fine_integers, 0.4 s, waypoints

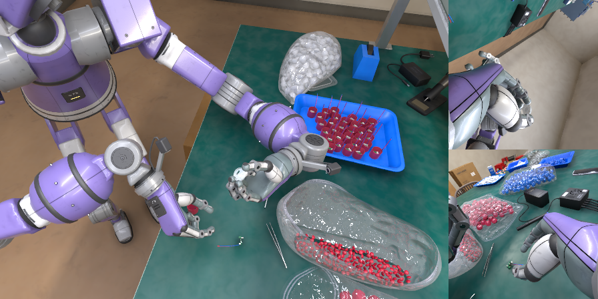R 538 147 857, 24 70 -67, 89 -43 -13, 15, tips 15 25 124, 15 68 125, 6 43 72, -10 40 65. L 554 212 1002, -11 -65 75, -20 76 62, 17, tips 15 -28 124, 24 -59 125, 6 -61 125, -10 -43 56. Camera 777 36 1453, -51 32 -80, 52 85 1
53782,14679,85728,-21288,-12500,-8381,1515,1523,2542,12425,1542,6777,12497,622,4337,7183,-1002,4042,6469,55447,21203,100156,6973,-1741,1567,1739,1497,-2800,12392,2352,-5929,12509,615,-6148,12519,-994,-4345,5579

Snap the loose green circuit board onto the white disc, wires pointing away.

55886,16849,80391,-21692,-11573,-8581,1901,1520,2273,12431,1537,6980,12506,591,4340,7464,-1003,4041,6638,58553,21586,102302,6856,-2240,2489,245,1397,-3800,12092,2308,-5566,12395,615,-5348,12119,-993,-4353,5581
